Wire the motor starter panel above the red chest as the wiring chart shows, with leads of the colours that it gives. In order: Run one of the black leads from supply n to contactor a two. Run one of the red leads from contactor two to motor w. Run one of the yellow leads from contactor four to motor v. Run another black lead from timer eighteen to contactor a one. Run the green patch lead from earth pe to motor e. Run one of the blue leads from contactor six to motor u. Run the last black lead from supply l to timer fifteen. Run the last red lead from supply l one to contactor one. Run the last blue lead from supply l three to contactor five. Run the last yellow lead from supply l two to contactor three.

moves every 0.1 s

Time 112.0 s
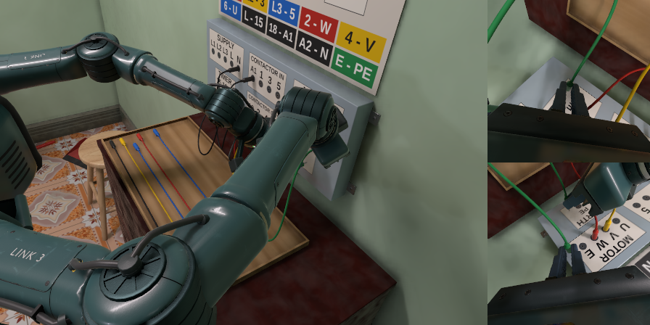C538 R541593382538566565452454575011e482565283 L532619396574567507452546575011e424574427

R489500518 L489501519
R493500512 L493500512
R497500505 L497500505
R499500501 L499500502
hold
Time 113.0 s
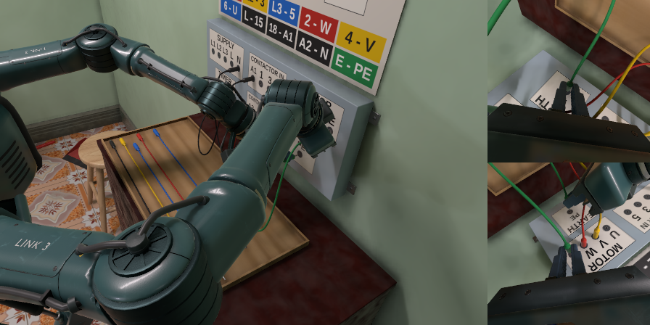C538 R537592389539565565452454575011e483564286 L528619403574567507452546575011e421572434

hold
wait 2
R501500501
L500500500501500499500
R502499502
R503499502 L501500501
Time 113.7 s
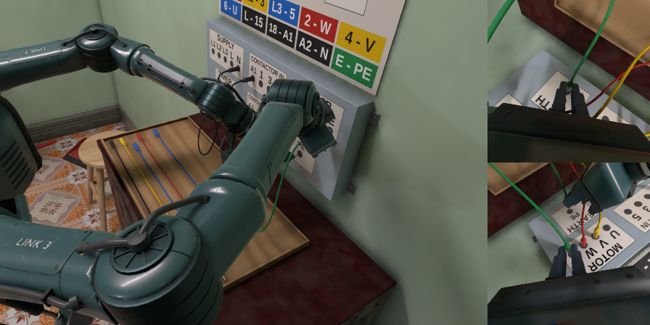C538 R537592389539565565452454575011e483564286 L528619403575566507452545575011e421572434

R504499503500500499500 L502501502
R504500503 L503501502
R504500503 L504500503
R504500503 L505499503500500499500
R505499503 L505500503
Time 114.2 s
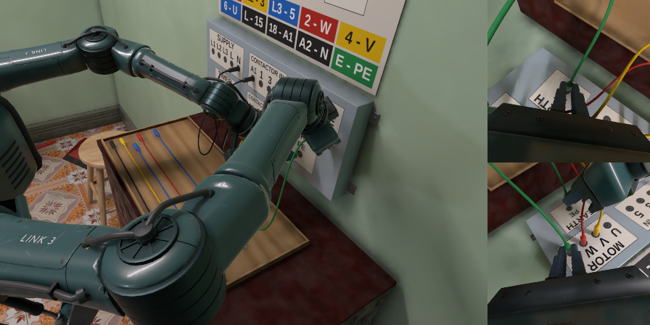C538 R539592391539565565451455575011e483564288 L529620404575566507452545575011e422573434

R505499503 L505500504
R505500503 L505500505
R506500504 L506500506
R507500504 L506499507
R507500504 L506499508
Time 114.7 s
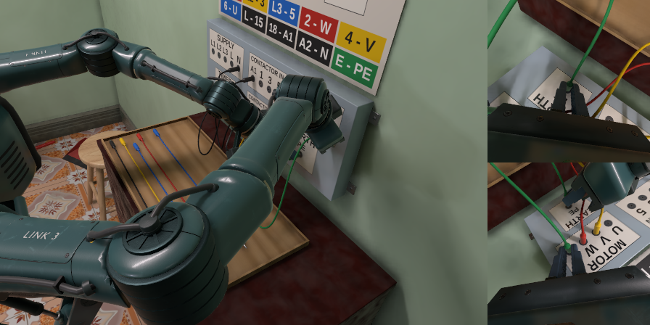C538 R541592392539566565451455575011e484564290 L531620405575566507453546576011e422575433

R508500504 L508499509
R510500505 L509499510501499499500
R511500505 L510499511
R510500505 L510500511
L507500508
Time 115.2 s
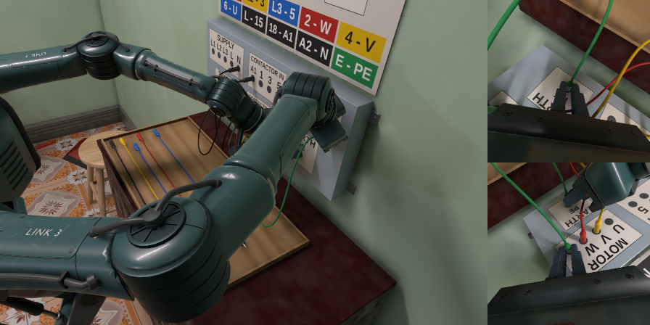C538 R542592392538566565451455575011e485564292 L532619406574567506453545576011e423576432

R506500503 L506500506
R504500502 L504500505
R502500501 L503500503
R500500500 L501500501
R499500500 L500500500e499495500
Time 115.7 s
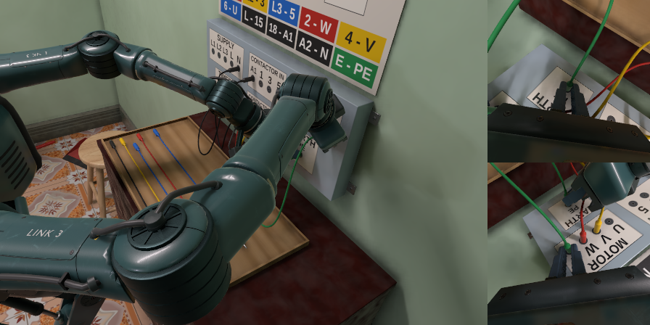C538 R542592392539565565451455575011e485564291 L532620406575566507453545576011e423575432

R499500499 L499500499
hold
hold
R499500500500500500510 L500500500500500500510
R500500500500500500506 L500500500500500500506
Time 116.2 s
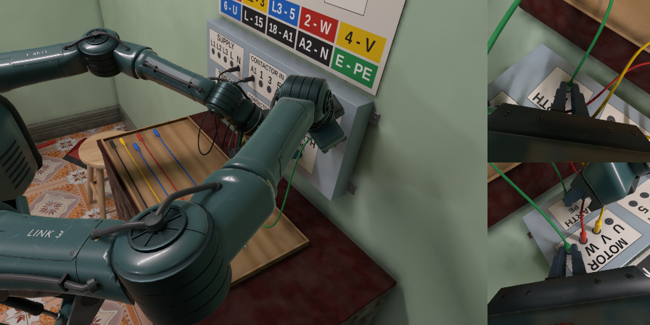C538 R542592392539565565451455575011e484564291 L532620406575566508453545575011e423574432

hold
hold
hold
L500500501
hold
hold
